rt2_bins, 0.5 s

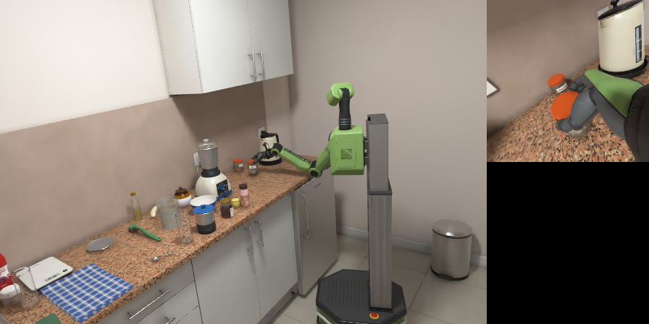R 688 -369 980, 78 24 -57, 30 -96 0, 64, tips 16 9 124, 21 88 125, 3 89 125, -13 87 121. Base. Camera -10 1921 1703, 30 -91 -29, -95 -28 -11

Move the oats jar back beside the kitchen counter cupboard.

0 127 197 128 128 128 159 124 128 128 128 128 128 128 128 128 128 128 128 128 128 128 128
